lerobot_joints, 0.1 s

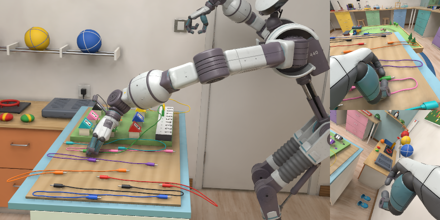R joints 151 95 -90 128 87 -85 34, 523 -457 401, -1 0 -100, 100 0 -1, 8, tips 24 38 133, 27 78 136, 8 54 93. L joints -62 134 63 74 50 -74 156, 902 532 8, 47 8 -88, 20 -98 2, 4, tips 24 -41 133, 26 -77 135, 9 -55 92. Torso joints 402. Base. Camera 457 2134 688, 8 -96 -28, -99 -10 5
{"right_j1.pos": 151.1, "right_j2.pos": 94.7, "right_j3.pos": -89.7, "right_j4.pos": 128.0, "right_j5.pos": 87.3, "right_j6.pos": -85.5, "right_j7.pos": 33.6, "right_grip.pos": 7, "right_thumb_x.pos": 24.4, "right_thumb_y.pos": 38.0, "right_thumb_z.pos": 133.3, "right_index_x.pos": 26.5, "right_index_y.pos": 78.4, "right_index_z.pos": 135.6, "right_middle_x.pos": 8.5, "right_middle_y.pos": 54.2, "right_middle_z.pos": 92.8, "left_j1.pos": -61.7, "left_j2.pos": 133.8, "left_j3.pos": 62.5, "left_j4.pos": 73.5, "left_j5.pos": 50.5, "left_j6.pos": -73.5, "left_j7.pos": 156.1, "left_grip.pos": 3, "left_thumb_x.pos": 24.5, "left_thumb_y.pos": -41.3, "left_thumb_z.pos": 132.7, "left_index_x.pos": 26.4, "left_index_y.pos": -76.6, "left_index_z.pos": 134.9, "left_middle_x.pos": 8.7, "left_middle_y.pos": -54.6, "left_middle_z.pos": 91.6, "t1.pos": 402.0, "forward.pos": 0.0, "left.pos": 0.0, "turn_left.pos": 0.0}

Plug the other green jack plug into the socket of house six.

{"right_j1.pos": 151.0, "right_j2.pos": 94.5, "right_j3.pos": -89.8, "right_j4.pos": 127.9, "right_j5.pos": 87.3, "right_j6.pos": -85.4, "right_j7.pos": 33.7, "right_grip.pos": 7, "right_thumb_x.pos": 24.4, "right_thumb_y.pos": 38.7, "right_thumb_z.pos": 132.6, "right_index_x.pos": 26.6, "right_index_y.pos": 78.3, "right_index_z.pos": 135.6, "right_middle_x.pos": 8.4, "right_middle_y.pos": 54.3, "right_middle_z.pos": 92.1, "left_j1.pos": -62.1, "left_j2.pos": 134.0, "left_j3.pos": 62.4, "left_j4.pos": 72.9, "left_j5.pos": 50.3, "left_j6.pos": -73.1, "left_j7.pos": 156.3, "left_grip.pos": 0, "left_thumb_x.pos": 24.4, "left_thumb_y.pos": -44.1, "left_thumb_z.pos": 132.1, "left_index_x.pos": 26.3, "left_index_y.pos": -75.4, "left_index_z.pos": 134.4, "left_middle_x.pos": 8.7, "left_middle_y.pos": -54.0, "left_middle_z.pos": 87.7, "t1.pos": 402.0, "forward.pos": -0.1, "left.pos": -0.1, "turn_left.pos": 0.0}
